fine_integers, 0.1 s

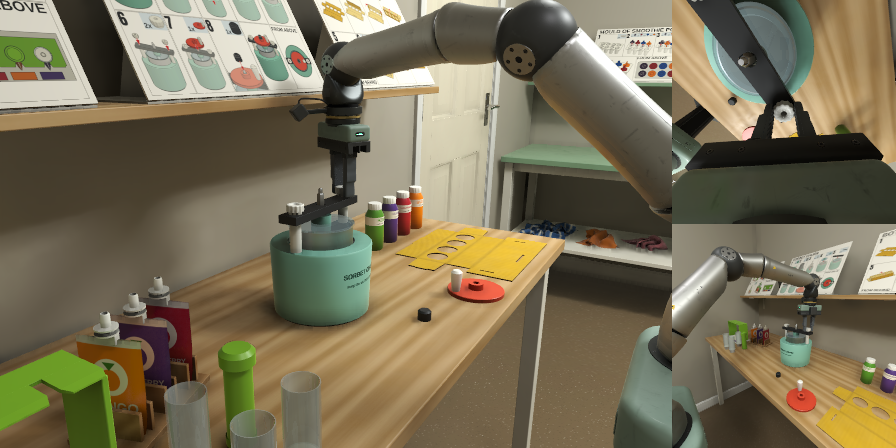R 647 13 210, 0 0 -100, 90 -43 0, 28. Camera 102 858 424, 53 -80 -27, -83 -55 0
64737,1283,21042,26542,16779,-56,2841

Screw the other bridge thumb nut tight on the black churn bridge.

64760,1385,21047,23675,20619,-51,4342
